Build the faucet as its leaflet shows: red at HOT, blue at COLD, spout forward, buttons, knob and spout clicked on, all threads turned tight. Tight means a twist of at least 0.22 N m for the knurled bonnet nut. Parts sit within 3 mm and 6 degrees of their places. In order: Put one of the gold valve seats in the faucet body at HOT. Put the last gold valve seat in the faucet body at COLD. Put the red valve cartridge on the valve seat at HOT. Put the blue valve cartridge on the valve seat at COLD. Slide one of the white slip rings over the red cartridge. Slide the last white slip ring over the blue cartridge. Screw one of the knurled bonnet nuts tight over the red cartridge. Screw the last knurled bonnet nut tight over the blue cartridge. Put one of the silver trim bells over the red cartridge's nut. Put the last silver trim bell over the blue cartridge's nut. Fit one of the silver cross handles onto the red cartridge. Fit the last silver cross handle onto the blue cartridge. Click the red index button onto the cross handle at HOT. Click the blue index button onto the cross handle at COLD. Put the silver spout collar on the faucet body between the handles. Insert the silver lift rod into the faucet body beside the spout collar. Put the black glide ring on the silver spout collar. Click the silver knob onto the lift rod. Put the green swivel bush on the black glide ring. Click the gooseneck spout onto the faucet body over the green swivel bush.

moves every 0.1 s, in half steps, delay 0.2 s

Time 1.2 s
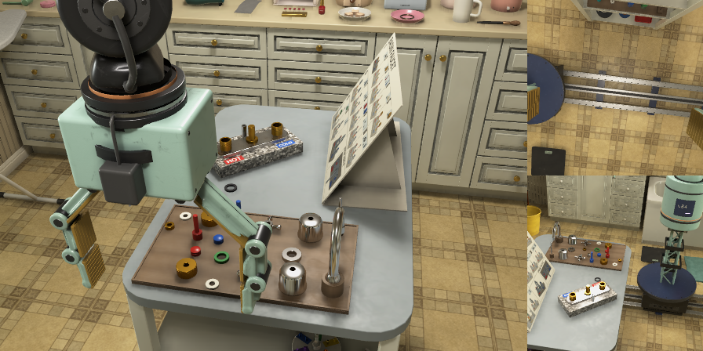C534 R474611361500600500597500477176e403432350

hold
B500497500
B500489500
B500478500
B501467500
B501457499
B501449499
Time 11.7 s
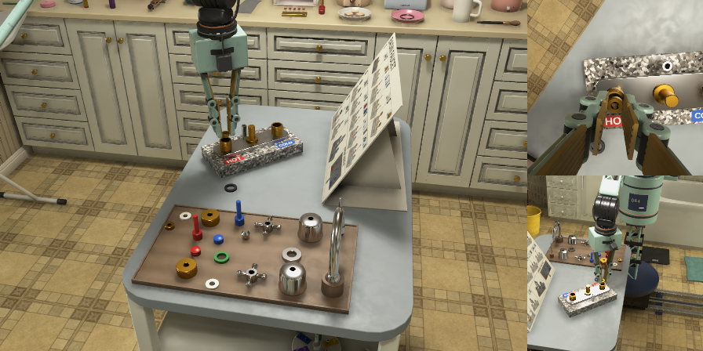C534 R475661548500600499596500528019e446505460

R500510500
R500512500
R500512500
hold
hold
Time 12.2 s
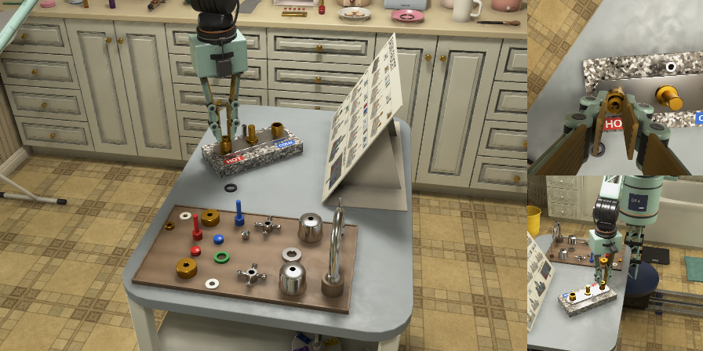C534 R475664548500600499596500528019e446506461

hold
R501504498500500500510
hold
hold
R500504500
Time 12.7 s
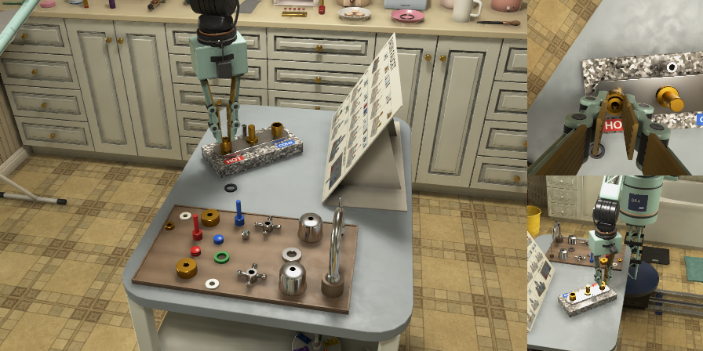C534 R475665548500600500596500528019e446506461

hold
hold
R499478497
R497452492
R489426471500502500500
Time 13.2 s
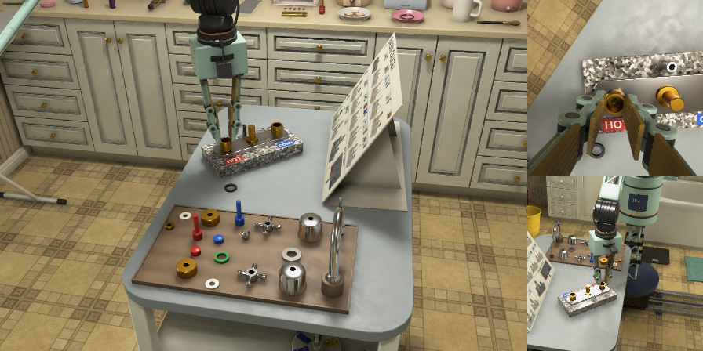C534 R475665548500600500596500528029e446505461

R479426445500506500500
R468452420500508500500
R460480402497508501500
R457510394497508503500
R457524394497510503500
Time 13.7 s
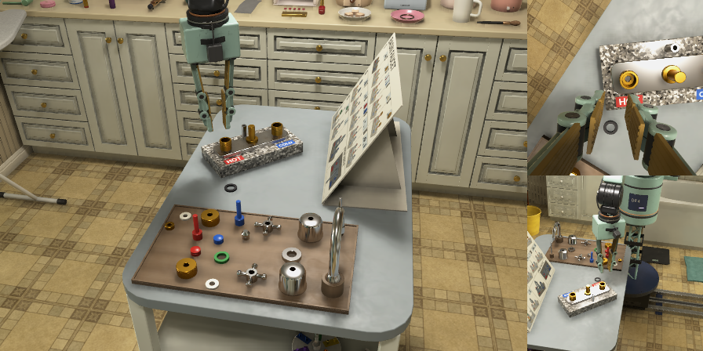C534 R470650535501600501597499524029e442484450

R456530396495510502500
R456534397495510502500
R456534396495508502500
R459534395497508501500
R458532396497508501500
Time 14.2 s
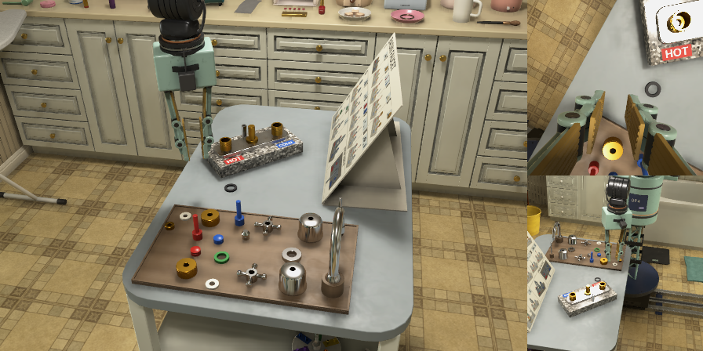C534 R459657508500600501599499516029e438474443

R459534401495510502500
R465538417495508502500
R475544437495506502500
R486544463
R496536485
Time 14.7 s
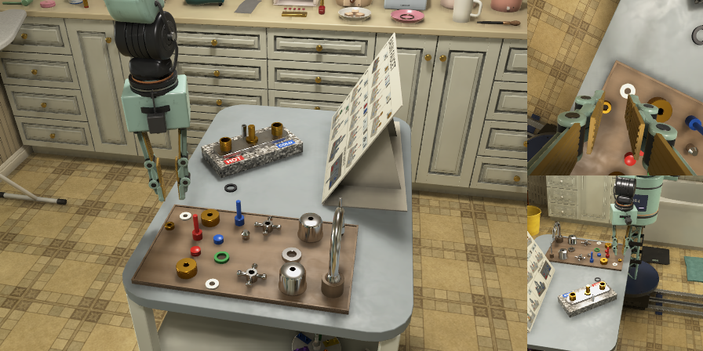C534 R449666484501600502600499509029e436472442

R501520498
R502506501
R500500500500500500500
hold
hold
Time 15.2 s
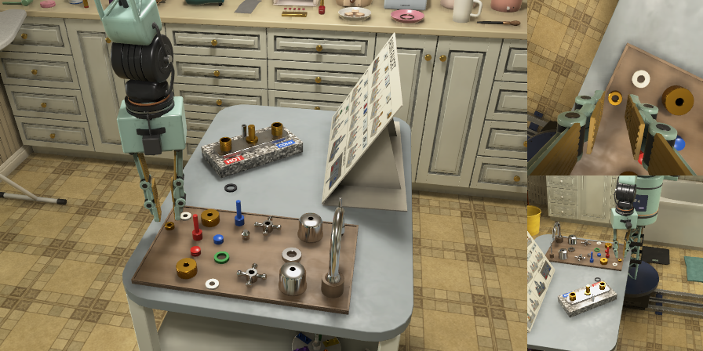C534 R448672481500600500600500508029e437476445

R499516502
R499532502
R499538502
R500528500
hold
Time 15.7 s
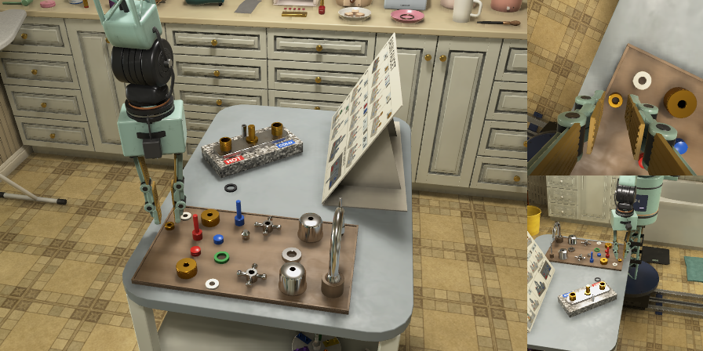C534 R447677481500600500600500508029e438480448

R500506500
hold
hold
R500500500500500500471
hold
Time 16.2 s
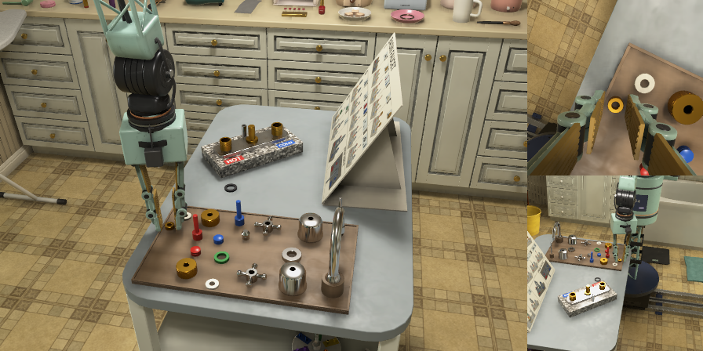C534 R447679481500600500600500508029e438481449

hold
hold
hold
hold
hold
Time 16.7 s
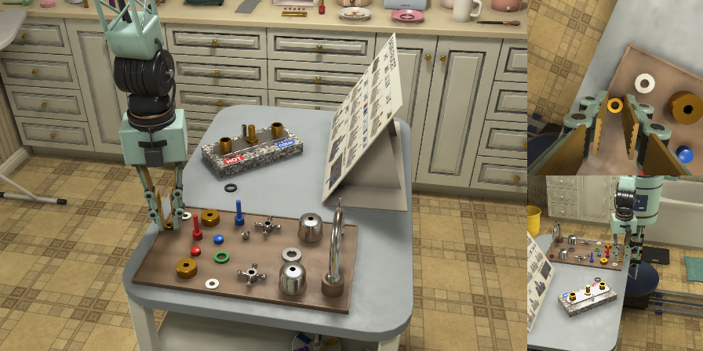C534 R447679481500600500600500508019e438481449

hold
R502478501
R506452507
R516428522
R530424542
R544438563
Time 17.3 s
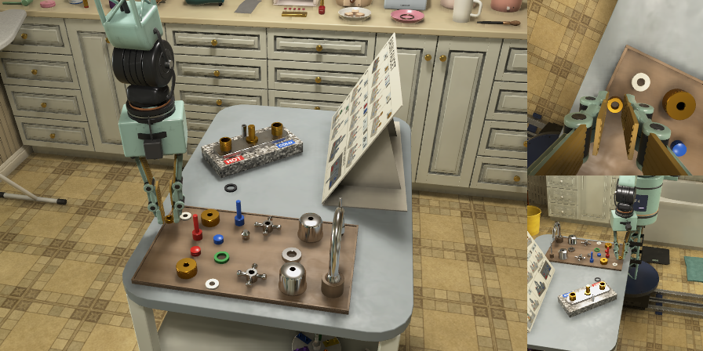C534 R449671483500600501600500508019e437475444

R555454579
R562476588
R564488592
R564494592
R564496592
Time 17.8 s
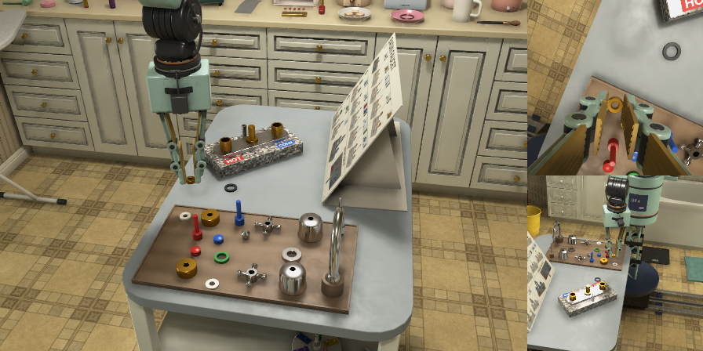C534 R463660502499600498600501508019e442476443

R565496590
R566496593
R566496593
R564496592
R564496592
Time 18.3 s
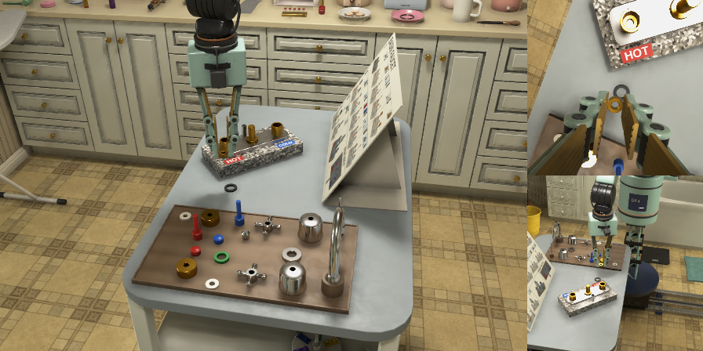C534 R479658525499600498600502508019e450489450

R564496592
R564496592
R564496592
R564498592
R562502588
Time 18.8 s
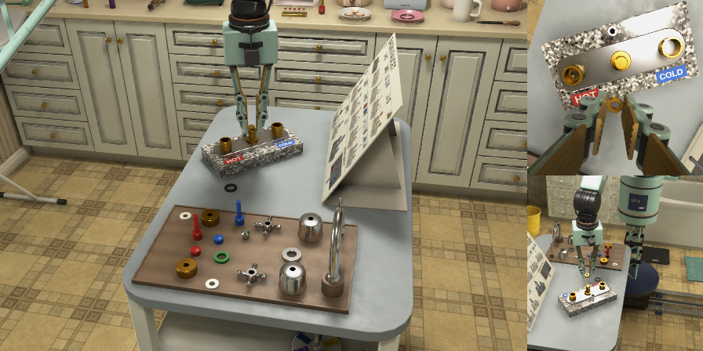C534 R496656548499600498600501508019e458509458

R552512575
R541524560
R526532535
R511532516
R501520503
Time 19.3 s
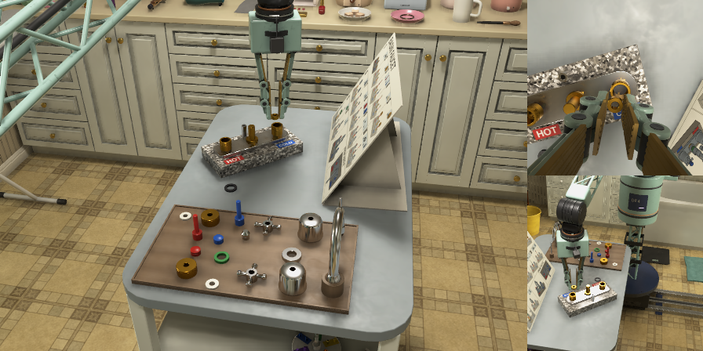C534 R508659565499600498600501508019e464535465

R499506502
hold
hold
hold
R500502500
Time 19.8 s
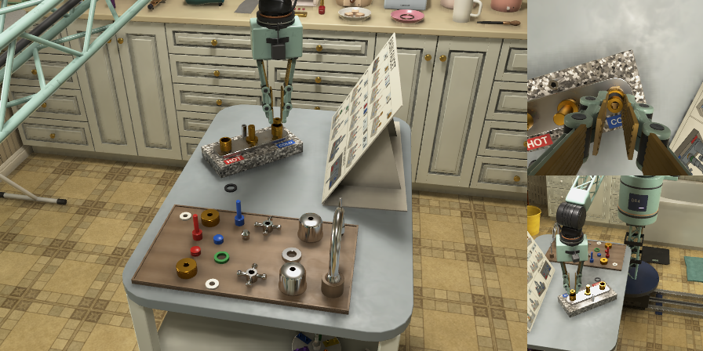C534 R508662565500600500600500508019e464534465

R499504502
R499508502
R499510502
R500512500
R500512500
R500512500
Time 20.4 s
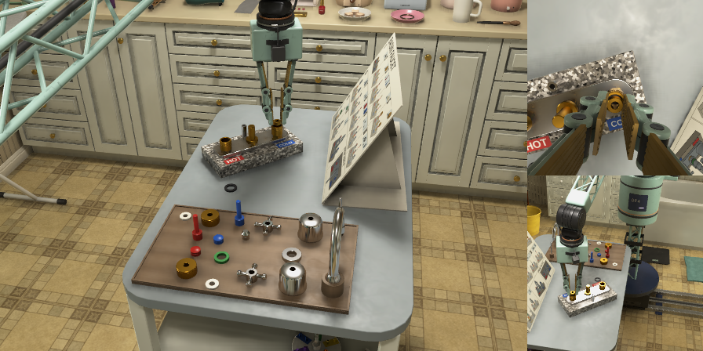C534 R508663566500600500600500508019e464536465

R500510500
hold
hold
R500500500
hold
hold
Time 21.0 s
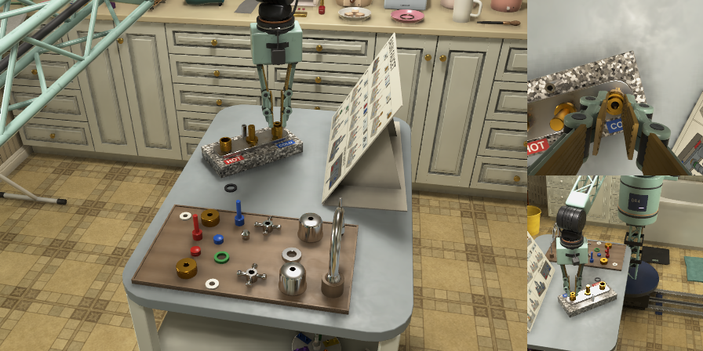C534 R508665566500600500600500508019e464537465

hold
R500500500500500500510
hold
hold
hold
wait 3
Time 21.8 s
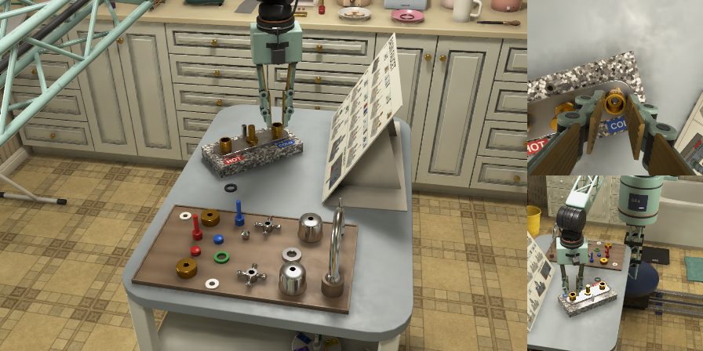C534 R508665566500600500600500508030e464537465

R497478497
R492454488
R483438464
R472442440
R462460418
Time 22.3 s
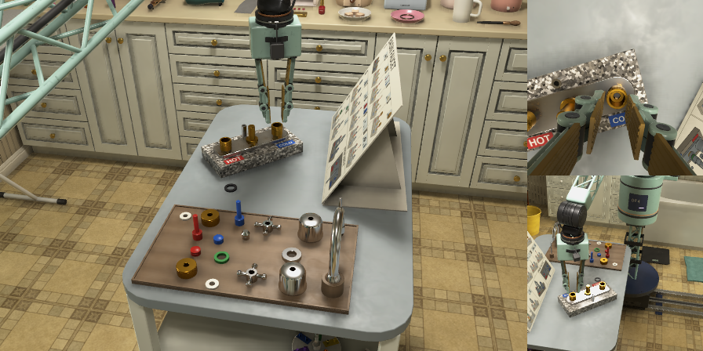C534 R507657563500600500600500508030e463527463

R455476404
R453492394
R449498392
R450498390
R449500392495500502497
